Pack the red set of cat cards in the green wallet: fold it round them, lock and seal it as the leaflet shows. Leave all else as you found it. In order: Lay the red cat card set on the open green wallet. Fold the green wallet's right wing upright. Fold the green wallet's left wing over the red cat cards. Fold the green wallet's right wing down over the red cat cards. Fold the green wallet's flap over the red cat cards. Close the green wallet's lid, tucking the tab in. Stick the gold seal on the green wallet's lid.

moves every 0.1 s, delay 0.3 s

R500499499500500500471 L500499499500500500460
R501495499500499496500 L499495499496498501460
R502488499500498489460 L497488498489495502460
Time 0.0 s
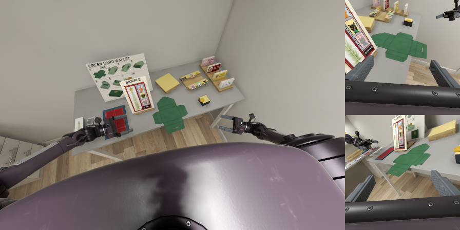C562 R577673330407515533537537585110e613590263 L431666326583532547551492415110e377584237

R504484498500497484460 L495482498485493503500
R505483498499496483460 L494481497484492503460
R506483499499496483463 L492482498484491503460
R507483499499495484500 L491483498485491503460
R508483499499495484500 L491483498486490503464
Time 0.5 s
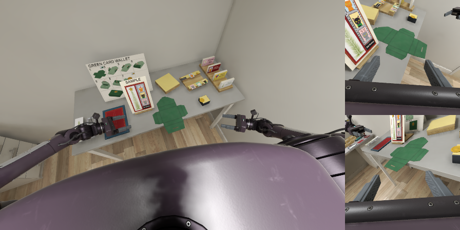C562 R579667330411534529540530587074e621573264 L429660325576545547560478423073e372576233

R509483500499495484500 L491483497486489503500
R507487499500496488500 L493487497489492502500
R503494498500498495500 L497494498
R500499498 L500498499
hold
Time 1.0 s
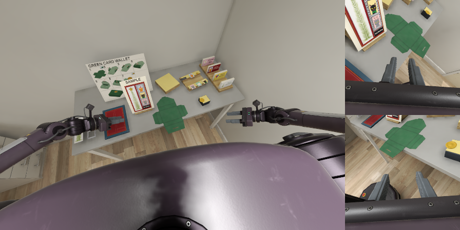C562 R583659330422559521539519590052e625551267 L424651324565561546574463444023e369567228

hold
hold
hold
R499498497 L499499498
hold
hold
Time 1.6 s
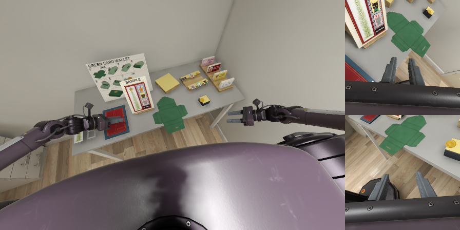C562 R583659330423560521539519590052e625551267 L424651324565561545574463444023e369567228

hold
B501497503
B505491510
B510482519
B516472528
B520464536
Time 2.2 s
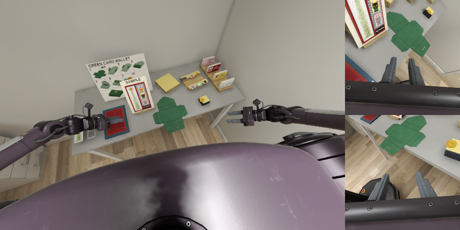C562 R584659330423560521539519590052e626551269 L424651325565561545574463444023e370567228

B525457544
B528452550
B530449554
B532447557
B533445558
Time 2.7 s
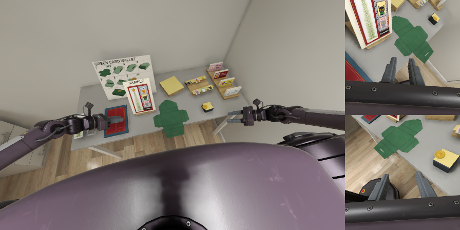C562 R584659330423560521539519590052e627551273 L424651325565561545574463444023e372567229

B533445558
L500500499 B532447557
B530450553
B527454548
B523460542
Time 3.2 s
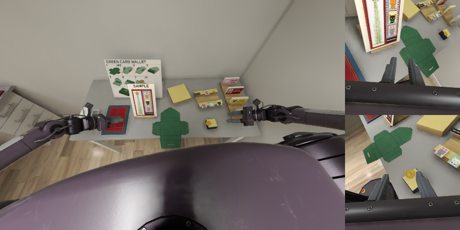C562 R583659330422560521539519590052e626551272 L424651325565561545574463444023e371567228

B518468535
B514476526
B509484517
B504492507
hold
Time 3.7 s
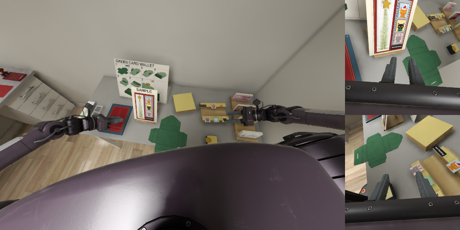C562 R582659329422559521539520590052e624550268 L423651324565561545574463444023e369566227

hold
hold
hold
hold
R504493522505504504500 L518501498495499501478
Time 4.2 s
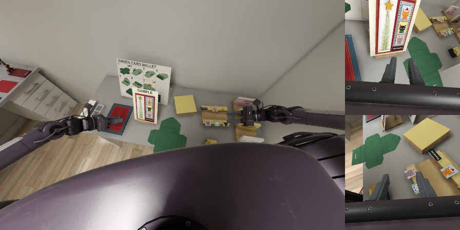C562 R583659329423560521539519590052e625551268 L424651324565561545574463444023e369567228

R509485543509508507500 L535504495490498502500
R516486548509509506500 L543513495489498503500
R522490546508509504500 L542523495489498504500
R527495543505507500500 L540528495489498504500
R531499539503505495500 L536528495489498503500
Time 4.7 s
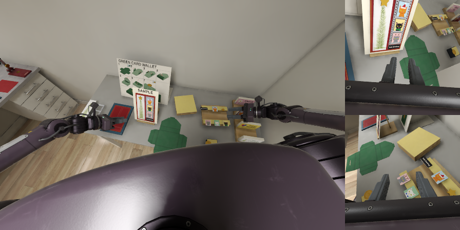C562 R586655342421552532545514588052e625557267 L434653323563567541576459449023e371571232

R530501531501503491500 L521517496
R527504523498501489500 L506505497
R525504517497499487500 L499500497500500500500
R524505513496497485500
R524507511495496484500 L499499499500500500500
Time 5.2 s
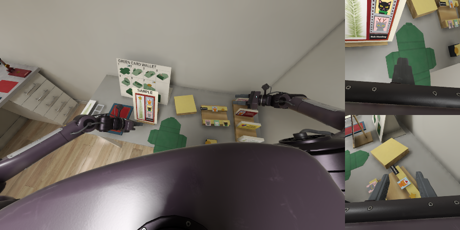C562 R602655363428555542554506584052e619567275 L451665321558576531580456458000e375581240

R524507510495496484500
R523507507494496483500
R521507503494495483500
R520507500495495483500
R520507497495495483500e487497517
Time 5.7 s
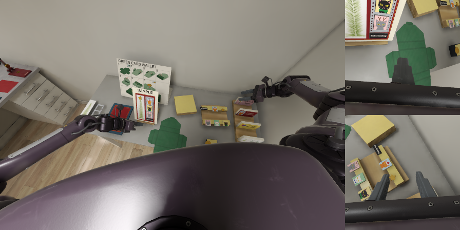C562 R616659370444577532549499587052e611566292 L451665321558576530580456459000e376581241

R518508495494495484500e487498515
R516508493494495484500
R515508491494495484500
R514508489494495484500
R512508487494495484500
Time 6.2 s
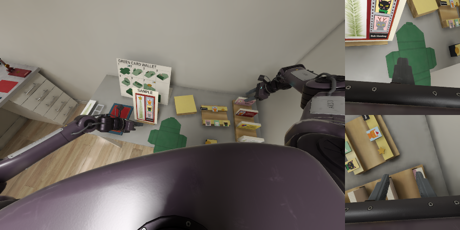C562 R628664370469593518539495592052e605564300 L451665321558576530580456459000e376581241

R510507484494494484500
R508506484494494484500
R506505484494495484500
R505505484494495484500
R504504484494494484500
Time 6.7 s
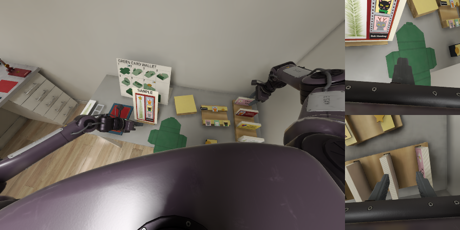C562 R636669363498600505528496596052e605561301 L451665321558576530580456459000e376581241

R503503486495495486500
R501500492497497493500
R500499496499499498500
R499499498
hold
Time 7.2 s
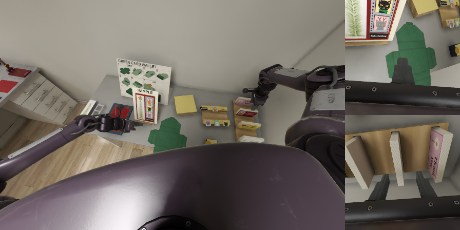C562 R638672356525597496517500598052e605559301 L451665321558576530580456459000e376581241

hold
hold
R498498498 L498499499
hold
hold
R499498499
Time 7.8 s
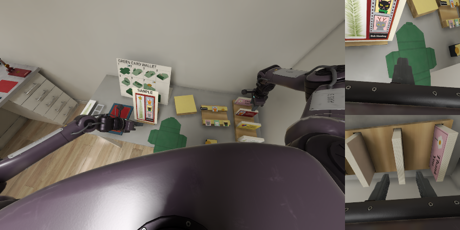C562 R638672356525597495517500599052e605559301 L451665321558576530579456458000e376581241

hold
R499499499
R501510496
R504525492500500500490
R503530493
R501527497501500500482
R499520498
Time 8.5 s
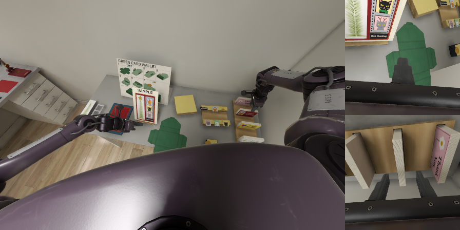C562 R639677355525597495517501599052e603563302 L451665321558576530580456458000e376581241

R499513498500500500478
R499507498 L499500498
R499504498
hold
R499499499
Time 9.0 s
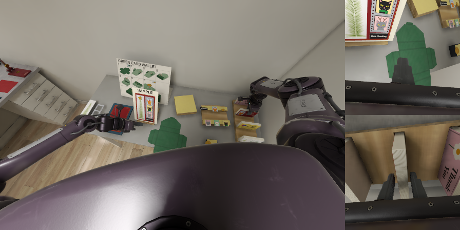C562 R640688354525597495517501598030e597572304 L451665321558576530580456458000e376581240

R499498499500500500470
hold
hold
hold
hold
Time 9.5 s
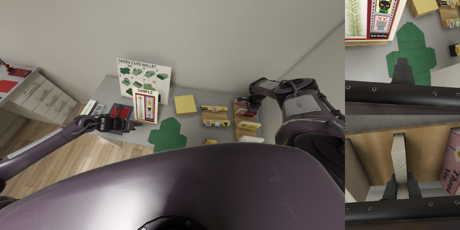C562 R640689354525597495517501599017e596573304 L451665321558576530580456459000e376581240

R499497498
R499494498
R500488498
R499482498
R499475498
R498470498
R484473503503497503500
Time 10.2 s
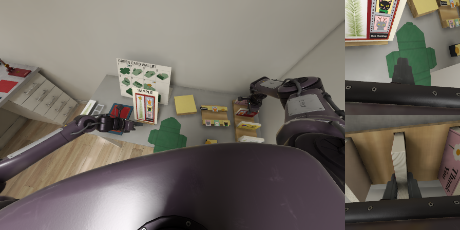C562 R640686354525597495517501599017e600569303 L451665321558576530580456459000e376581240

R463480510506493507500
R450486511507491509500
R446489508507490510500
R446490504507490511500
R446492501508491512500
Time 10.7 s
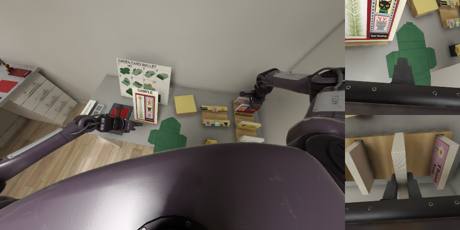C562 R629673358519598503510495599017e609556297 L451665321558576530580456458000e375581241

R446493498508491512500
R445494496508491511500
R445496495508492511500
R445496494507492511500
R446496493507493511500
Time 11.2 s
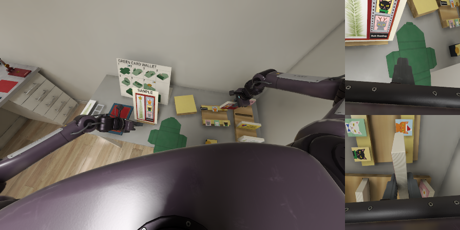C562 R599669359496598519494481598017e616554288 L451665321558576530580456458000e376581241

R446497492507494511500
R447497490507495510500
R447498489507496509500
R448499488506497508500
R449499487506498507500
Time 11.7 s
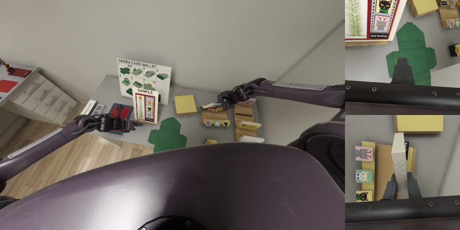C562 R569668356473592530487466593017e617555286 L451665321558576530580456458000e376581241

R449499487506499506500e490507514
R450500486505501505500
R451501485505502503500
R451502484504504502500
R452502484504506500500
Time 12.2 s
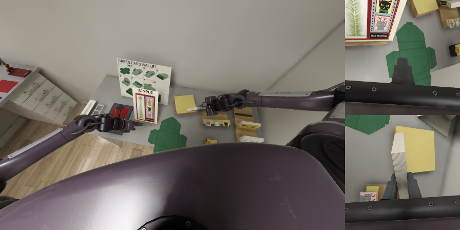C562 R540668350461583539489454588017e613560291 L451665321558576530580456458000e376581241

R453503482504507498500
R455505481503508496500
R456505480503510495500
R458506479503512493500
R460508478502513491500
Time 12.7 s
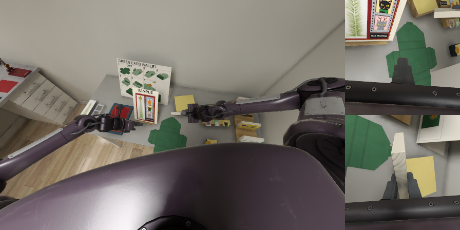C562 R514670342465580549498447585017e600571303 L451665321558576530580456458000e376581241

R464508477502513490500
R468508476502513489500
R474509475502514489500
R480511474502514488500
R490513472502513488500
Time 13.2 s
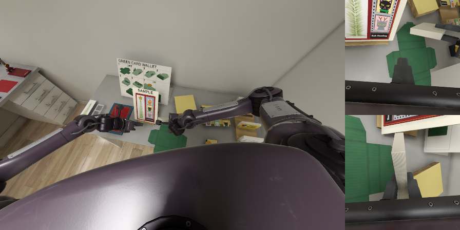C562 R492674330491581557508443582017e574595304 L451665321558576530579456459000e376581241

R500515471502512488500
R513514473502512488500
R523512477501512488500
R521508486501508491500
R510503494
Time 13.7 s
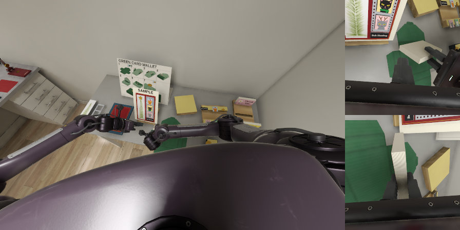C562 R485682316525578558515438577017e555612288 L452665321558575530579456458000e377581241

R502500499500501499500
R500499500
hold
R502505500
R503514501
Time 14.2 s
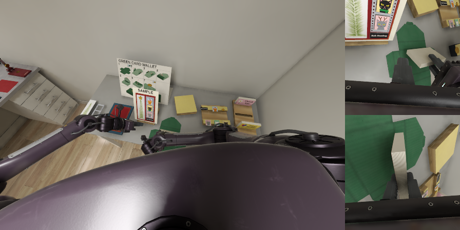C562 R491685311539574555516436575017e553615284 L452665321558576530579456458000e376581241

R503516501500499501500
R501511500500499501531
R501506500
hold
hold
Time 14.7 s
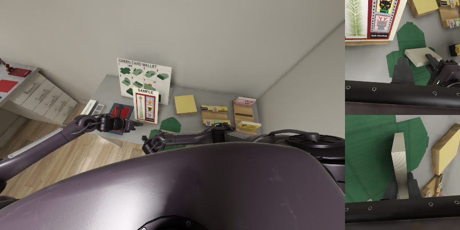C562 R492691311538574555516436575017e551614285 L452665321558576530579456458000e377581241

hold
hold
hold
hold
hold
